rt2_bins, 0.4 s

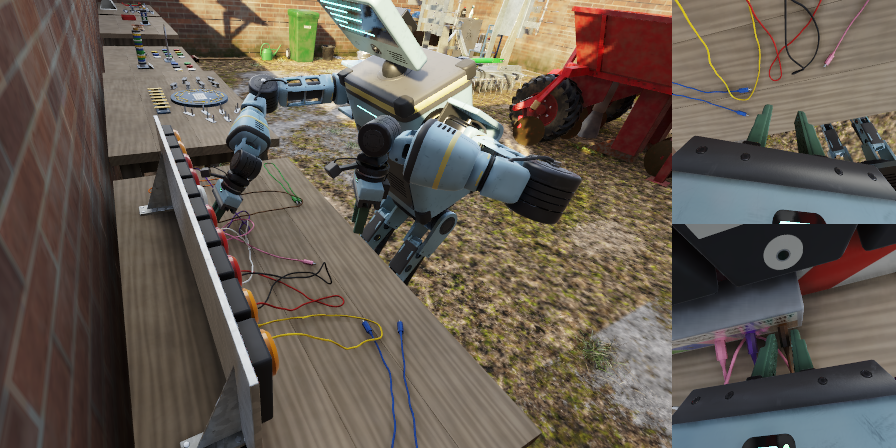R 645 -69 41, 56 0 -83, -1 -100 0, 20. L 387 322 228, 8 -4 -100, -42 -91 0, 32. Base. Camera 785 871 686, -43 -70 -57, -88 47 9

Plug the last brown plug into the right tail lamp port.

0 125 127 135 128 128 128 181 128 128 128 128 128 128 180 128 128 128
